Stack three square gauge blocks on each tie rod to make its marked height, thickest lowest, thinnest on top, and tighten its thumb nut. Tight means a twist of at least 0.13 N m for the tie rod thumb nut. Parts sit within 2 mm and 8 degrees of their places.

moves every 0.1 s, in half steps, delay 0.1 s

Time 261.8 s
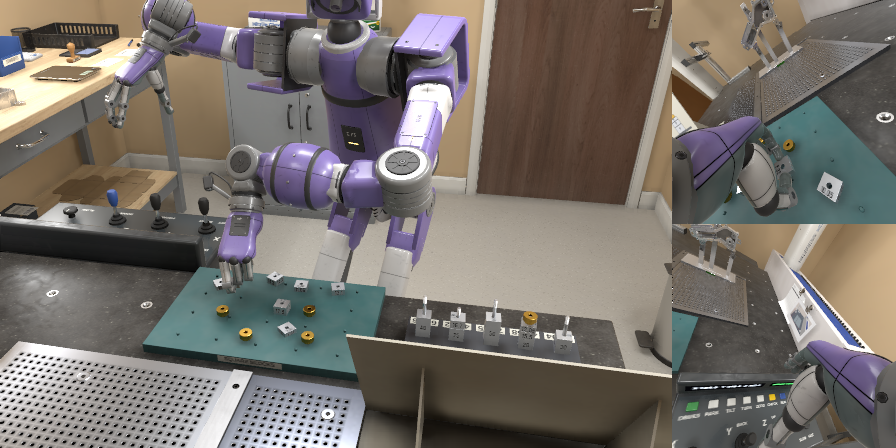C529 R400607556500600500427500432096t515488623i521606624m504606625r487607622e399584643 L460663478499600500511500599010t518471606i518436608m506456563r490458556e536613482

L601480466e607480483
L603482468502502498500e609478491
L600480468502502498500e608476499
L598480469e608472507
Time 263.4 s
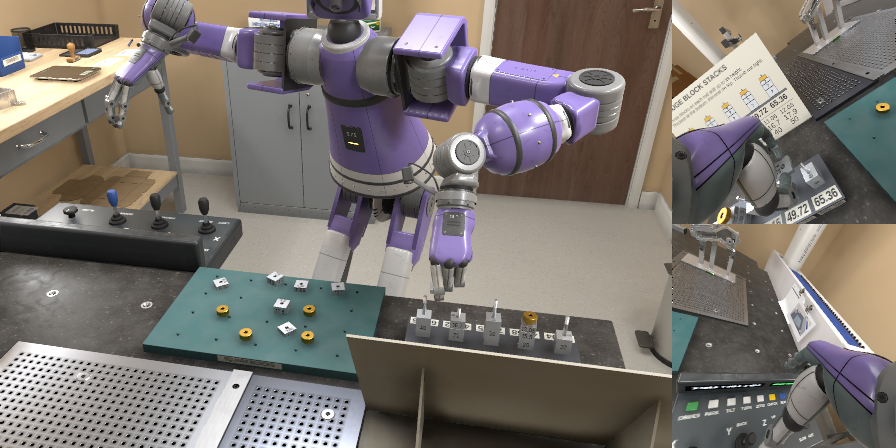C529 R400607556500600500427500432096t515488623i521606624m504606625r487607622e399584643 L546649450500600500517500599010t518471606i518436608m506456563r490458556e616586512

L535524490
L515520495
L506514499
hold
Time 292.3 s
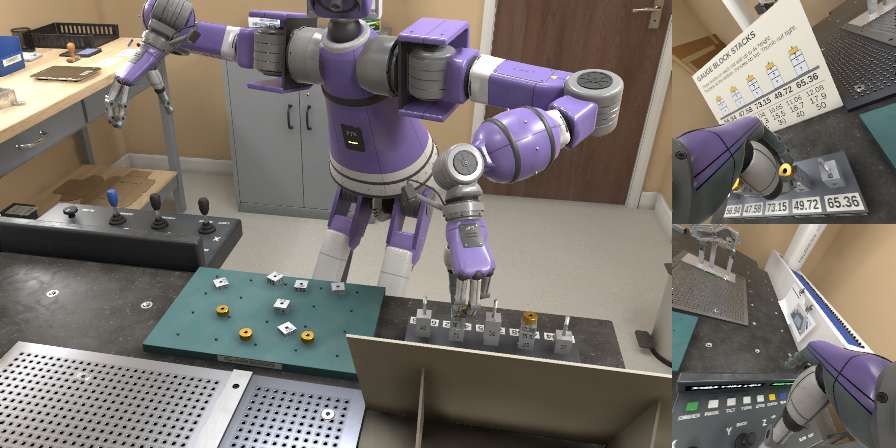C529 R400607556500600500427500432096t515488623i521606624m504606625r487607622e399584643 L550652449500600501505499600013t516468624i524441625m506439625r490460562e617587513

L500500500500582502500r500500497
L502500500500578502500
L502500500498576502500
L502500498498576502500r500499498
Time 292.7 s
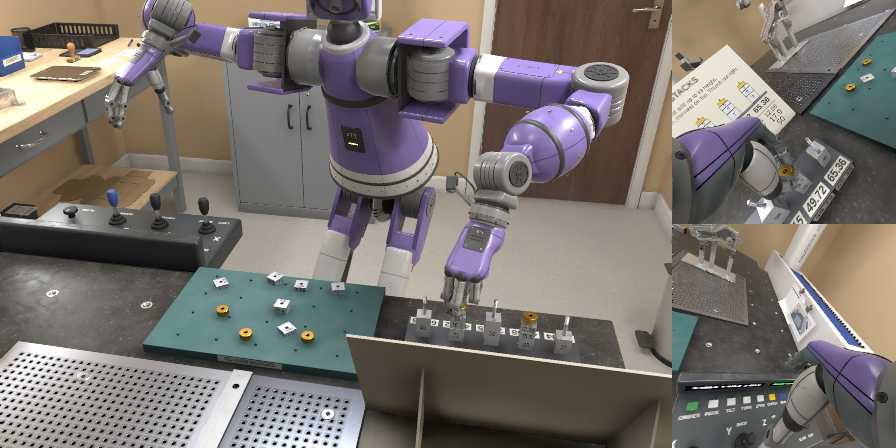C529 R400607556500600500427500432096t515488623i521606624m504606625r487607622e399584643 L550652449500600501563499578014t516468624i524440625m507439625r490460559e619587517

L502502498500578500500
L500500498500580500500
L500500498500584500500m499507497r500499499
L500500498500592500500e461502441
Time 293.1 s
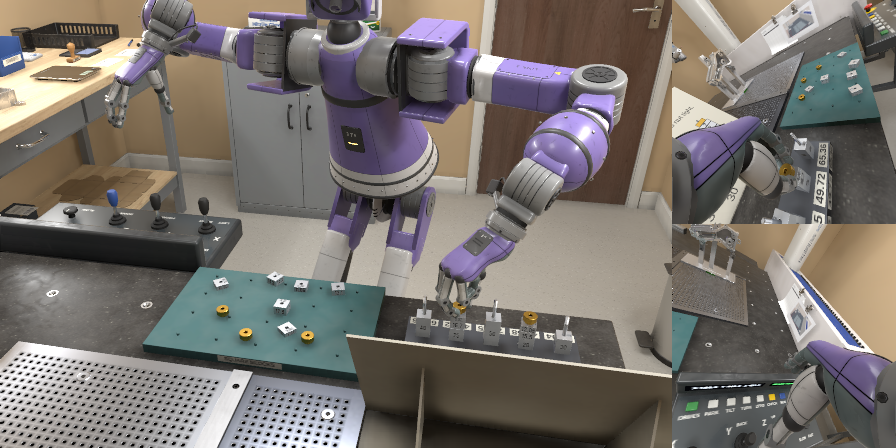C529 R400607556500600500427500432096t515488623i521606624m504606625r487607622e399584642 L550652449500600500596500529014t517469624i524440625m506440625r490459557e615588510

L500500498502602500500
L500500498502606500500e435498426
L500500498500606500500
L500500498500604498500t498486496r500499499
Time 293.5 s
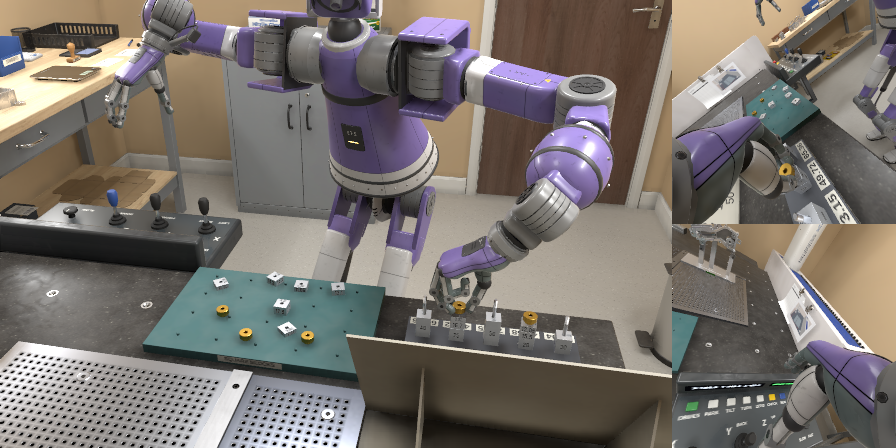C529 R400608556500600500427500432096t515488623i521606624m504606625r487607622e399584643 L550652449500600500589500455013t517468624i524440626m506440625r490458556e602588495

L500500498502604498500e419500438
L500500498502604498500
L498500498500604498500
L498500498500604498500e442494469
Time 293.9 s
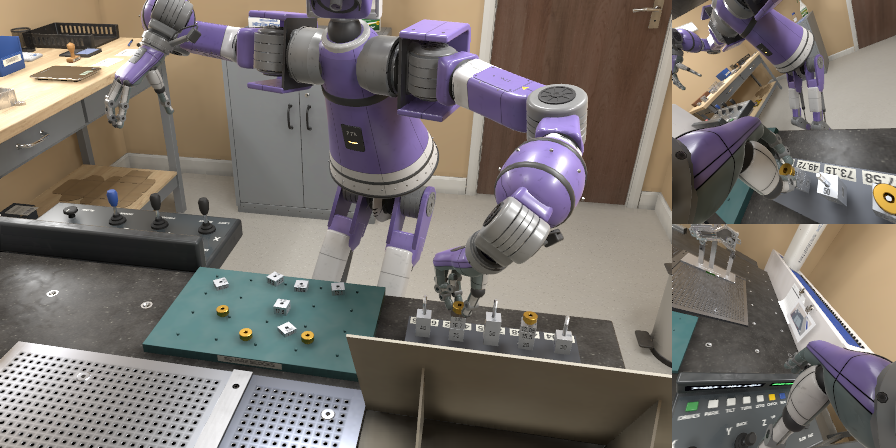C529 R400607556500600500427500432096t515488623i521606624m504606625r487607622e399584643 L551653449499600500531500405013t516468624i524440626m506440625r490457555e587589485

L500500498499598496500
L498500498499562496500
hold
L500500498500504498500
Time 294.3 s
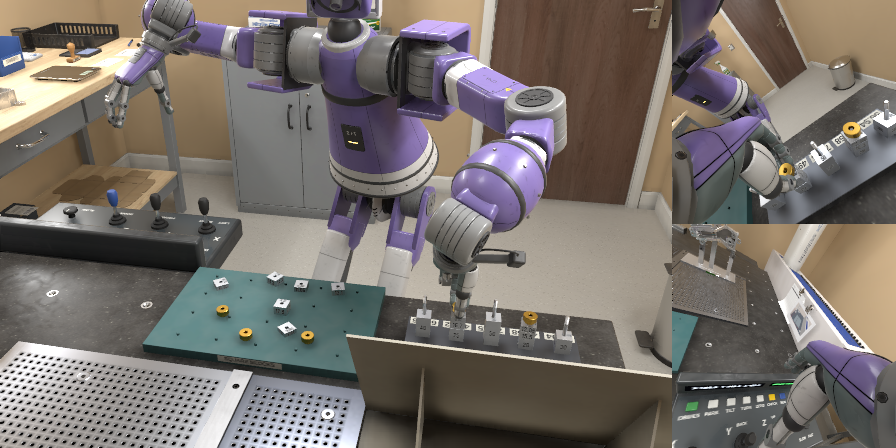C529 R400607556500600500427500432096t515488623i521606624m504606625r487607622e399584643 L550653449500600500476500403013t516468624i524440626m506440625r490457555e581587482

hold
hold
Lt499490497i499507498m500505498
L498500498500498498500t499497499i500502499m500502499
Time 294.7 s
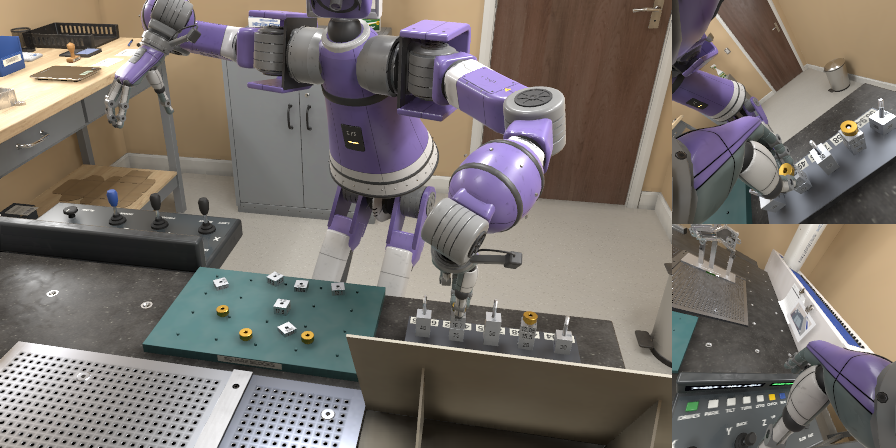C529 R400607556500600500427500432096t515488623i521606624m504606625r487607622e399584643 L550653449500600500475500403013t516468624i524440626m506440625r490457555e581587482

L498500498500494498500t500501500i500499500m500499500
L500498498500486498500t500501500i500499500m500499500
L500498500500452498500t500502500i499498500m500498500
L500500500500414500500t500503500i499498500m500498500e534500517
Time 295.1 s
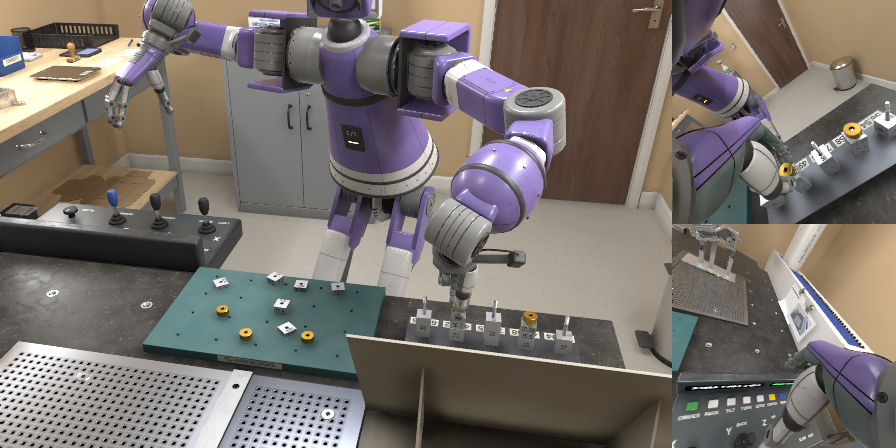C529 R400607556500600500427500432096t515488623i521606624m504606625r487607622e399584643 L550652449501600500492500400017t516470624i524437626m506438626r490457555e582588483

L502500500500398500500t500506500i499494500m500495500r500501502
L502498500500394500500t499504500m500495500r500501505
L502500500500396500500r500502508
L502500500500396500500i500499500r500502507
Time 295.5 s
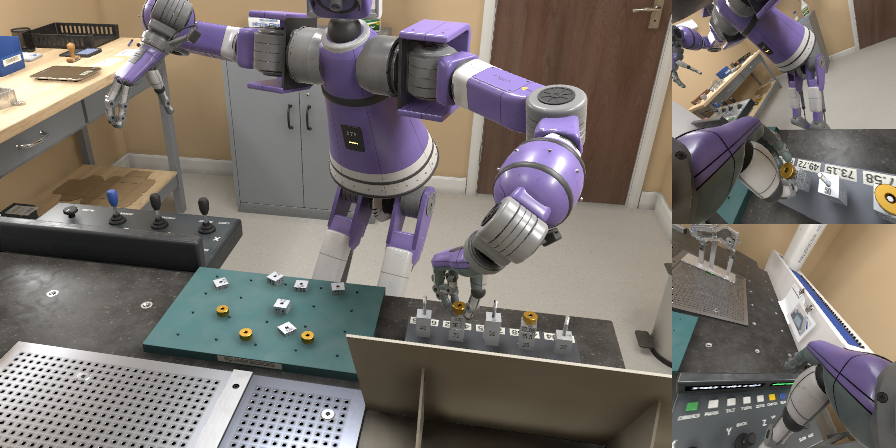C529 R400607556500600500427500432096t515488623i521606624m504606625r487607622e399584643 L550652449501600500565500424027t515474624i523432626m506433626r490458560e595589490

L502500502500396500500m501500500r500501505
L502498502500394500500r500501503
L502498502498396500500
L500500502498398502500
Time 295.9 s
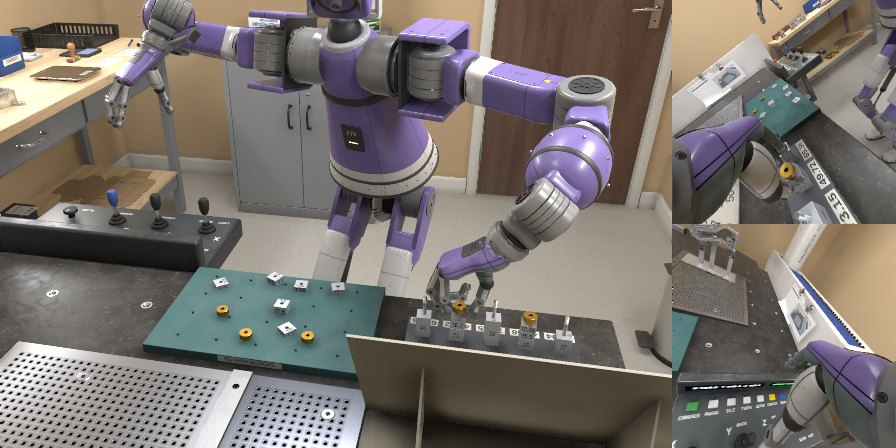C529 R400607556500600500427500432096t515488623i521606624m504606625r487607622e399584643 L551652449501600501600499493028t515475624i523431626m507432625r490460565e610588504

L500500502498404502500
L500500502500416500500
Re498500500 L498500500500420500500e523502538
L498500500498424500500
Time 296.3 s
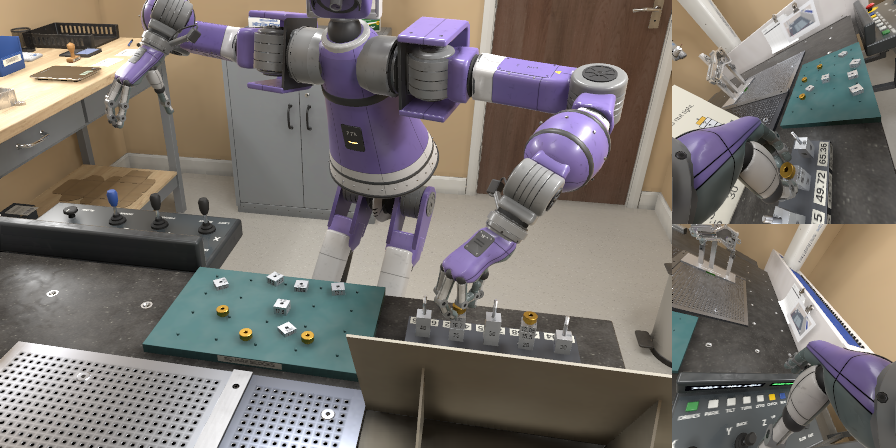C529 R400607556500600500427500432096t515488623i521606624m504606625r487607622e399584643 L551653449501600501582499557028t515475624i523431626m507432625r490460566e618587515

L498498502498426500500
L500498502500424500500
L500500500500422500500
L500500498498416500500
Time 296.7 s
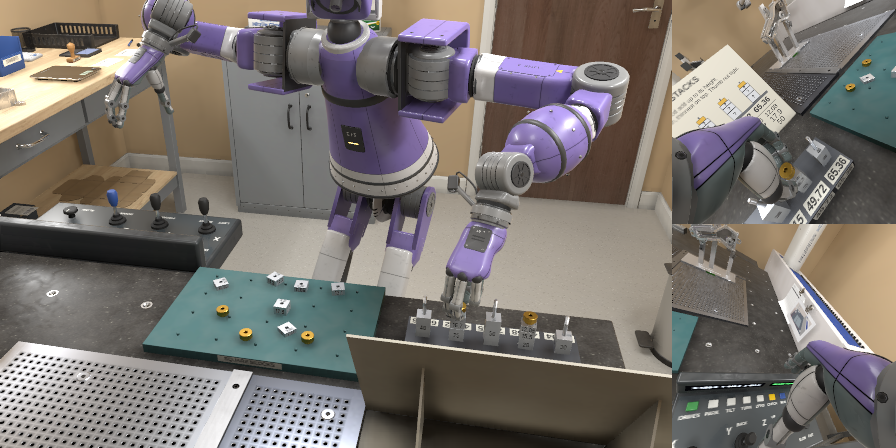C529 R400607556500600500427500432096t515488623i521606624m504606625r487607622e399584643 L551652449500600501538499593028t515475624i523431626m507432625r490460566e618587516

L500500498498408500500
L500500498500400500500
L500498498500394498500e442500418
L500500498500394498500
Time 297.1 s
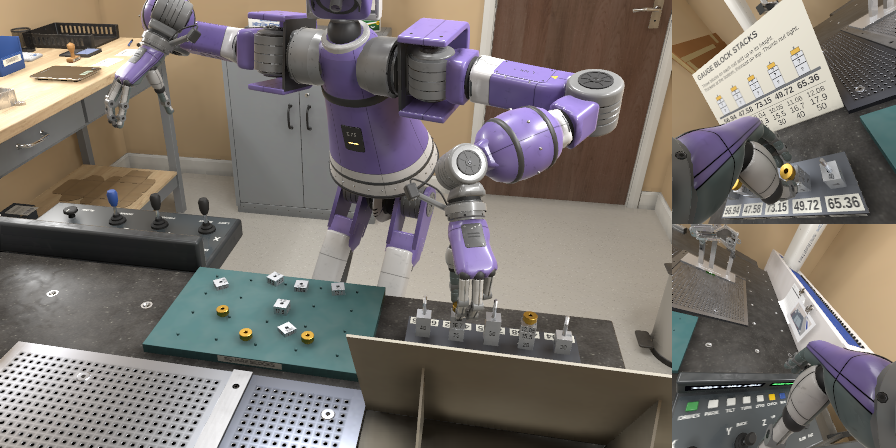C529 R400607556500600500427500432096t515488623i521606624m504606625r487607622e399584643 L551652449498600500466499594028t515475624i523431626m507432625r490460566e610588504

L500498498500394498500
L500502502503400497500
L500500502503440497500
L500500502502480498500
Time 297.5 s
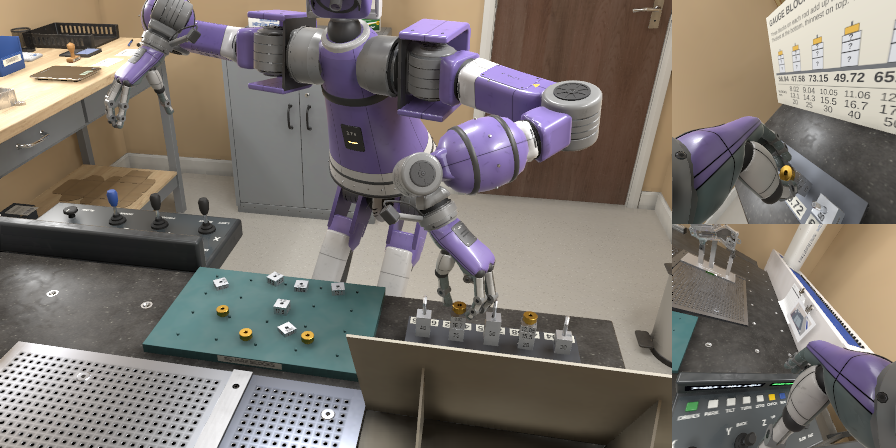C529 R400608556500600500427500432096t515488623i521606624m504606625r487607622e400583643 L551652449499600499416499554028t515475624i523431626m507432625r490460566e598589492

L500500502
hold
Lt500497500i500505500m500503500
Lt500495500i500507500m500505500
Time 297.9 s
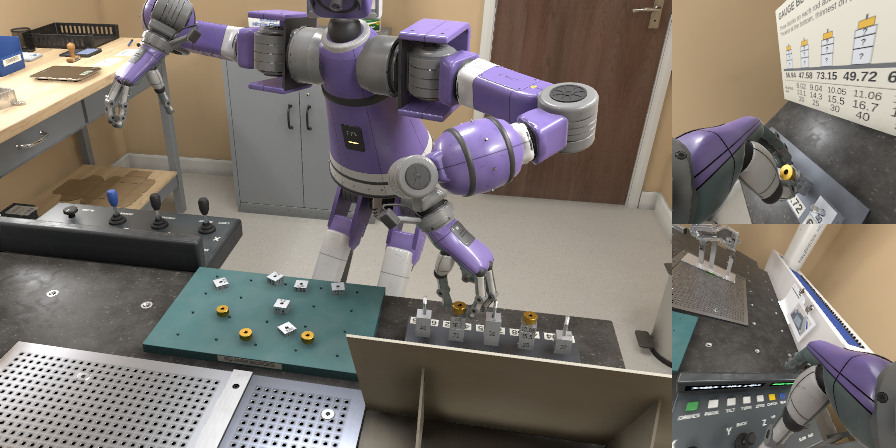C529 R400607556500600500427500432096t515488623i521606624m504606625r487607622e400583643 L551652449499600499415500553027t515474624i523432626m507433626r490460566e597589492

L500500500502502500500t500495500i500507500m500506500
L500500500500504500500t500495500i500507500m500506500
L500500500500506500500t500501500i500507500m500506500
L500502502500506500500i500507500m500501500
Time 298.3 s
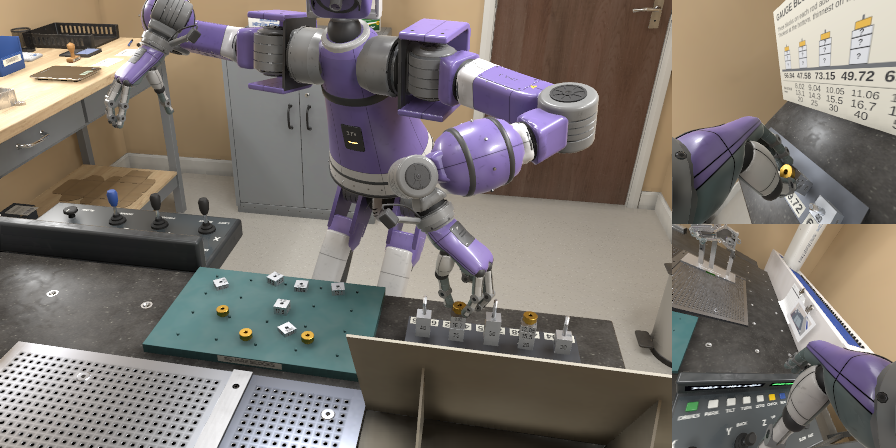C529 R400607556500600500427500432096t515488623i521606624m504606625r487607622e400583643 L551652449500600500416500555016t515471625i524440626m507439626r490460566e597589492

L498502502500514500500t500495498i500503498m500502498
L498502502500548500500t500487497i499505497m499504497r500499498
L498502500500584500500t501483495i498507496m499507497r500500497
L498500502500602500500i498508497
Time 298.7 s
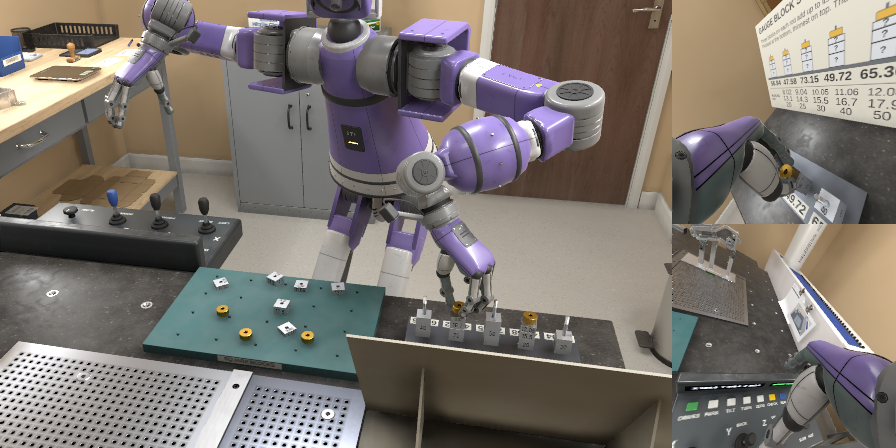C529 R400607556500600500427500432096t515488623i521606624m504606625r487607622e400583643 L550652449500600500440500580014t515469624i524441626m506439625r490459564e604589498

L500500502500606500500r500500497
L500502500500606502500t501486496r500500497
L500500500500606502500i498509497
L500500502500594502500r500500497
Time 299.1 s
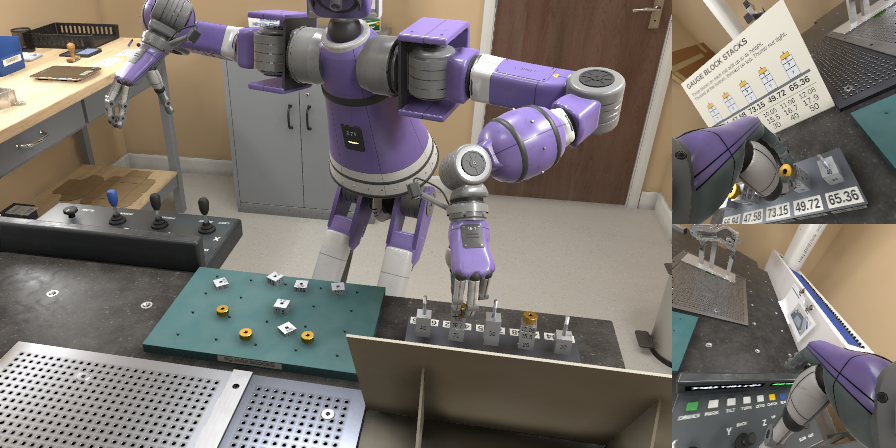C529 R400607556500600500427500432096t515488623i521606624m504606625r487607622e400583643 L550652449500600501515499599014t515469624i524441626m506440625r490460561e616587513

L500502502500584502500e519500533
L502502500500578502500
L502500500500576502500r500499498
L502500500498576500500
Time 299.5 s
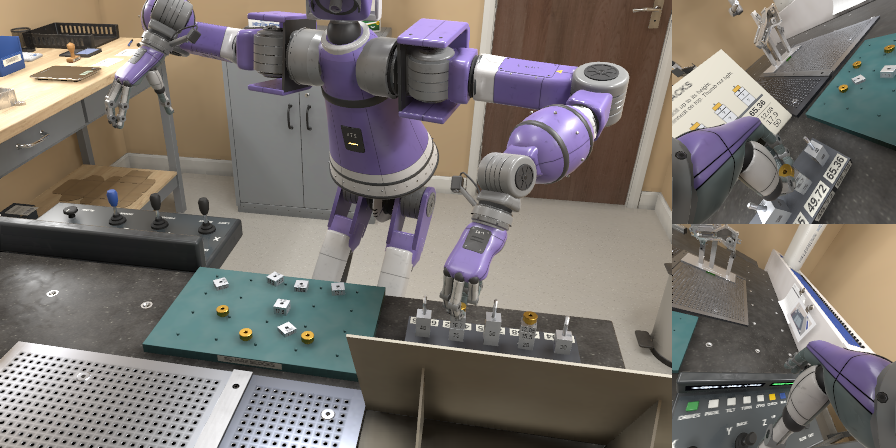C529 R400607556500600500427500432096t515488623i521606624m504606625r487607622e399584643 L550652449500600501569499573014t515469624i524441626m506440625r490459558e619587517

L502502500498576500500
L502502498500580502500r500499499
L502500498500584502500
L500500498500592500500e461502441
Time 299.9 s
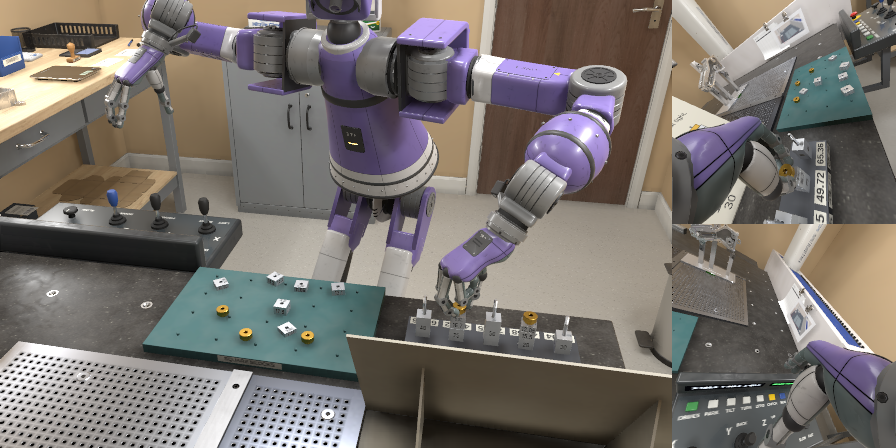C529 R400607556500600500427500432096t515488623i521606624m504606625r487607622e399584643 L550652449500600500598500522014t516469624i524441626m506440625r490458557e615588510

L500502498500602500500t500487496r500499499
L499502496500606500500e435498424
L500500498502606500500
L499500496500606500500
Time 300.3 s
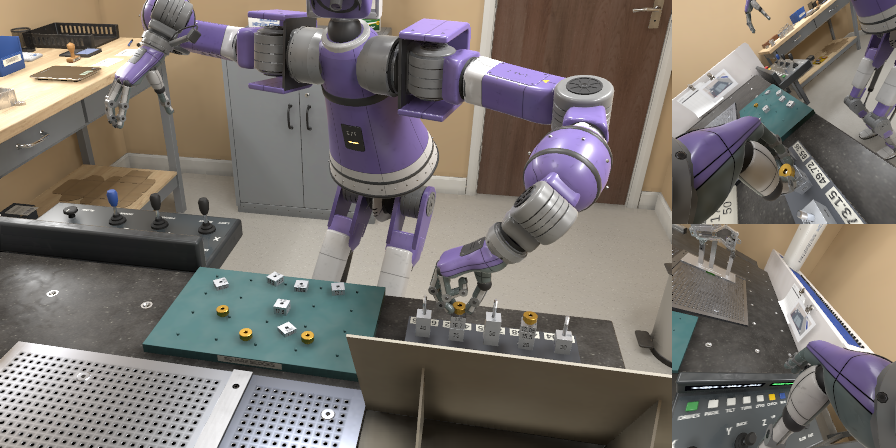C529 R400608556500600500427500432096t515488623i521606624m504606625r487607622e400584643 L550652449500600500585500447014t516469624i524440626m506440625r490457556e602588495

L499502496500604500500
L499500496500602498500e426498450
L499500496500606498500
L497500497500604498500
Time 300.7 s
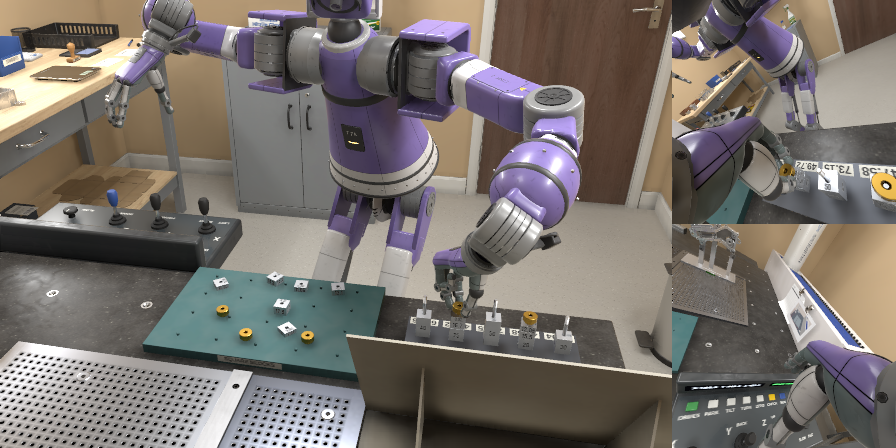C529 R400607556500600500427499432096t515488623i521606624m504606625r487607622e400583643 L551653449500600500522500402014t516468624i524440626m506440625r490457556e587588485

L497500497500598498500e454492477
L497500497500560498500
L498500498500524498500t499488497i498510497
hold
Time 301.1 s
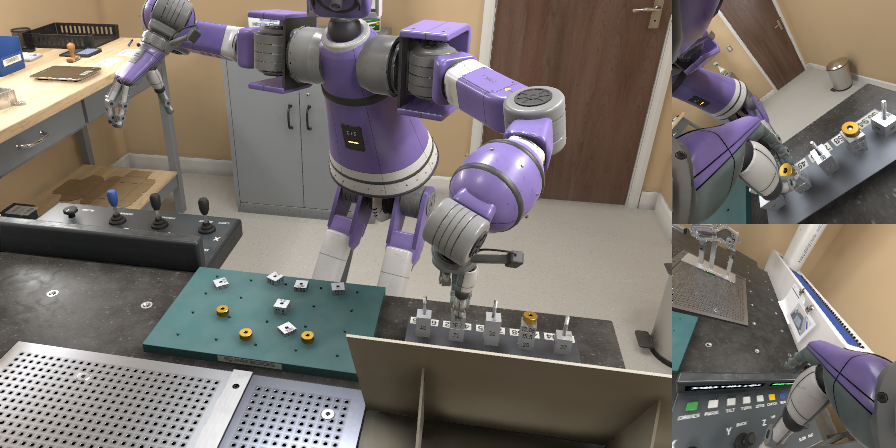C529 R400607556500600500427500432096t515488623i521606624m504606625r487607622e400583643 L550653449501600500475500403014t515468624i524440626m506440625r490457556e581587482

L500500498500500500500
Lt499491498i499508498m500505498
Lt500497499i500503499m500502499
L497500497500498500500t501500500i500499500m500499500
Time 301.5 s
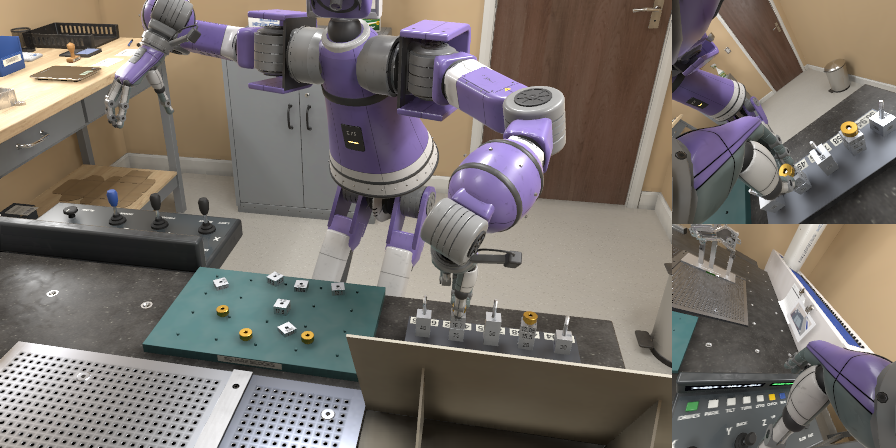C529 R400607556500600500427500432096t515488623i521606624m504606625r487607622e400583643 L551653449501600500475500403014t514469624i524440626m506439626r490457556e581587482

L497500497500494500500t501501500i499498500m500499500
L498500498500486500500t500502500i499498500m500499500
L500500500500452500500t500503500i499498500m500499500
L500500500500416500500t500506500i500494499m500495499r500501502
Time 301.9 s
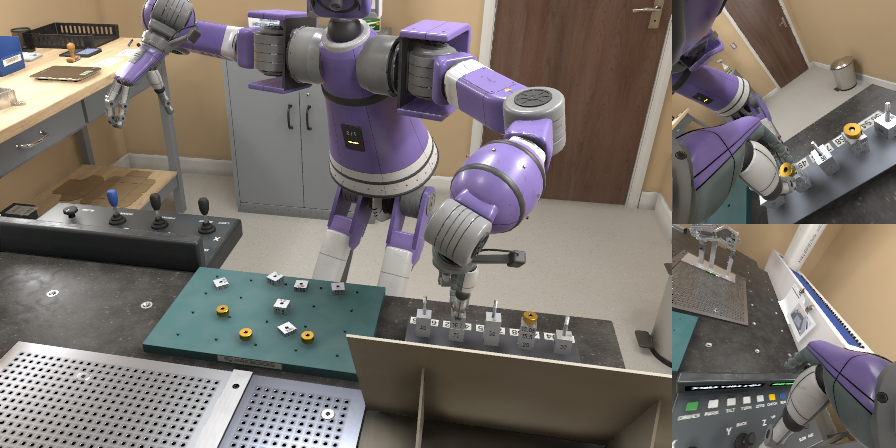C529 R400607556500600500427500432096t515488623i521606624m504606625r487607622e400583643 L550652449501600500493500400019t515471624i524436627m506437626r490457556e582588483

L500500500500398500500t500504500i500494499r500501505e551498528
L502500500500396500500t500502500r500501505
L500500500498396502500i500499500r500501505
L500500502498394502500i500501500r500501505
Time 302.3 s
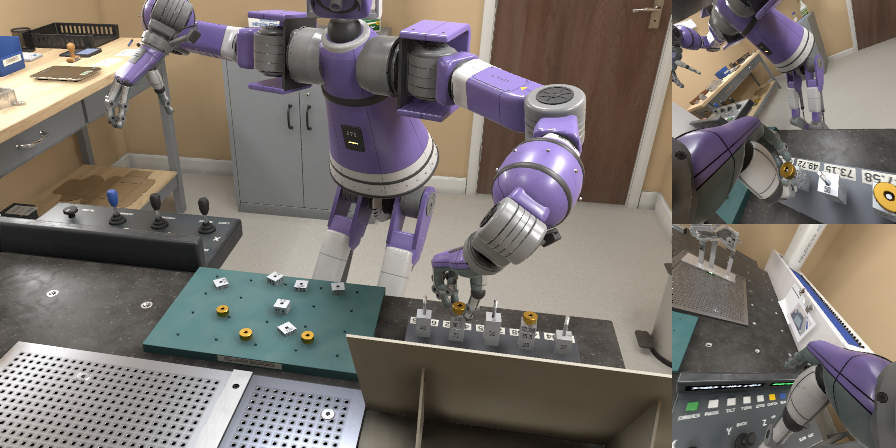C529 R400607556500600500427500432096t515488623i521606624m504606625r487607622e400583643 L550653449501600500565499424028t515474624i524431626m506432625r490458561e595588490

L502498502500396502500r500501505
L502500502500394500500
L500500500498396500500
L500500502498396502500
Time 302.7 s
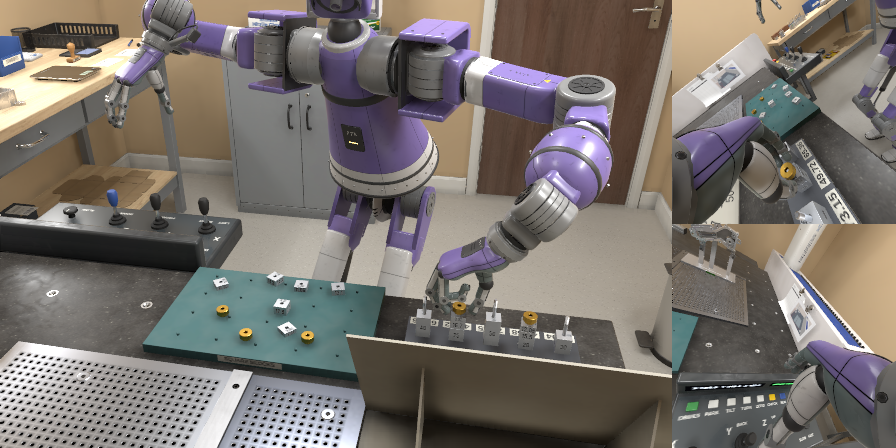C529 R400607556500600500427500432096t515488623i521606624m504606625r487607622e400583643 L550653449502600501600499493027t515474624i524432626m506432625r490459566e610588504

L500500502498404502500
L500498502498414500500
L498500502498424500500
Re498500500 L498500502498426502500e516504527
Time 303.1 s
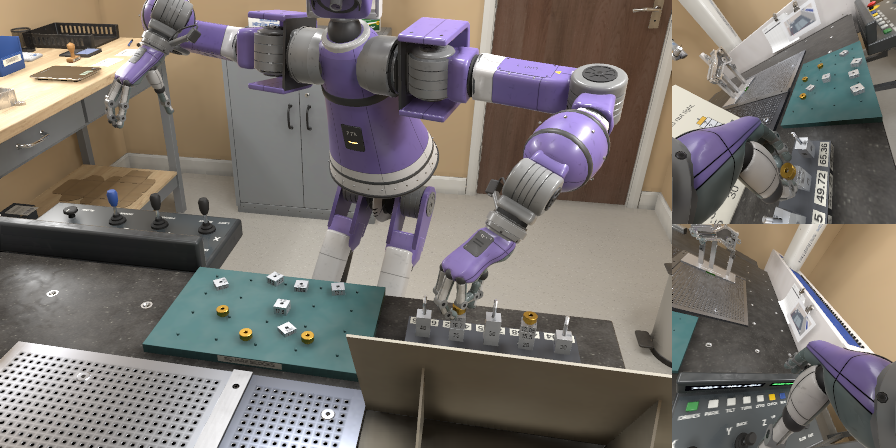C529 R400607556500600500427500432096t515488623i521606624m504606625r487607622e400583643 L551653449501600501582499557027t515474624i524432626m506432625r490459566e618587515

L498498500500428502500
L498498500500426500500
L500500500500422500500
L500500498498418500500
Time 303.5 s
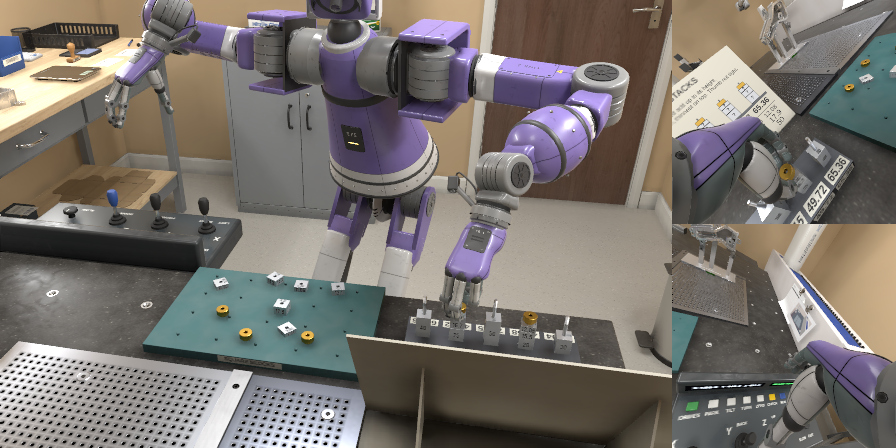C529 R400607556500600500427500432096t515488623i521606624m504606625r487607622e400583643 L550652449500600501539499592027t515474624i524432626m506432625r490459566e618587516

L500500498498408500500
L500500498500402500500
L500500500500396498500e445504424
L498500500502394498500
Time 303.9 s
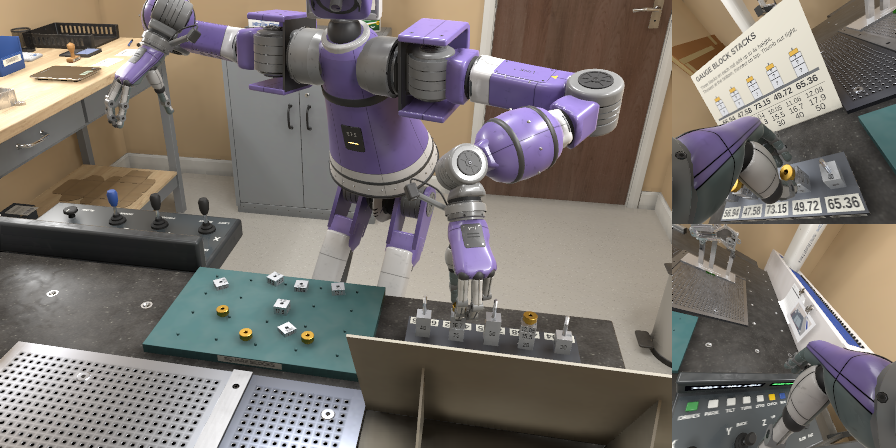C529 R400607556500600500427500432096t515488623i521606624m504606625r487607622e400583643 L550652449499600500468500595027t515474624i524432626m506432625r490459566e611588505

L500500500502394498500e426498422
L500502502502400498500
L500498500502436498500
L498500502502476498500
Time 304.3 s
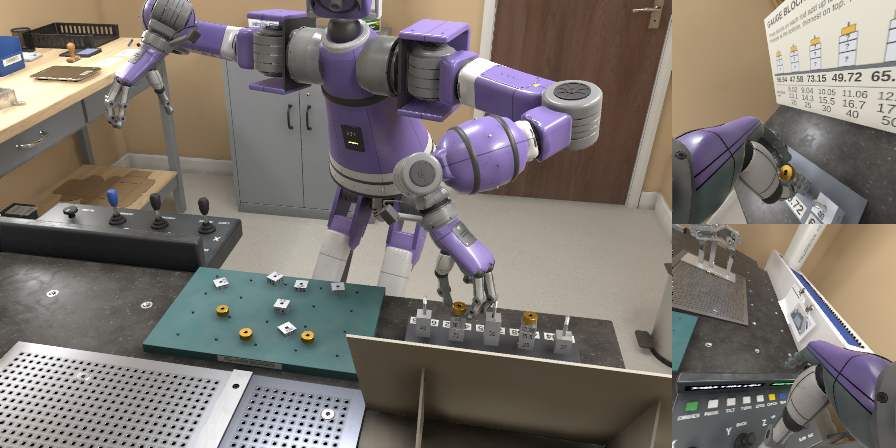C529 R400607556500600500427500432096t515488623i521606624m504606625r487607622e400583643 L550652449499600499416500554027t515474624i524432626m506432625r490459566e597588492

hold
hold
L500502500t500498500i500503500m501502500
L500502500502502500500t500495500i500506500m501504500
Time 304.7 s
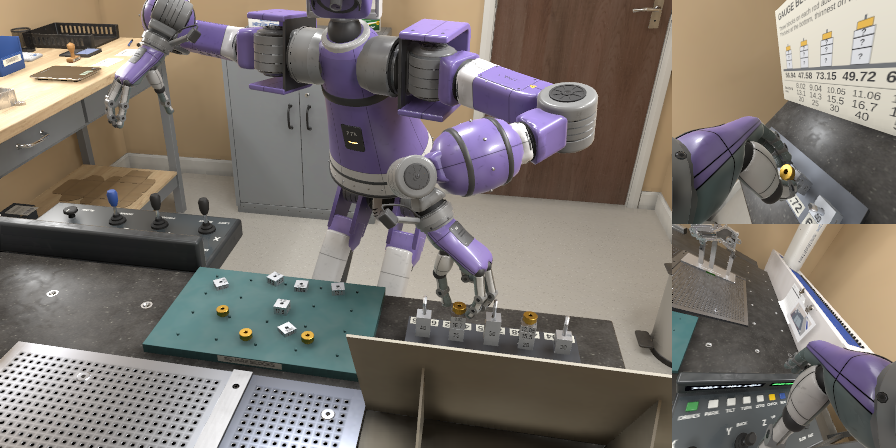C529 R400607556500600500427500432096t515488623i521606624m504606625r487607622e400583643 L550652449500600499415500553027t515474624i524432626m506432625r490459566e597589491

L502502500502504500500m500504500
L502502500500504500500t500496500i500506500m500505500
L502502502500506500500t500501500i500506500m500505500
L502502502500514500500i500506500
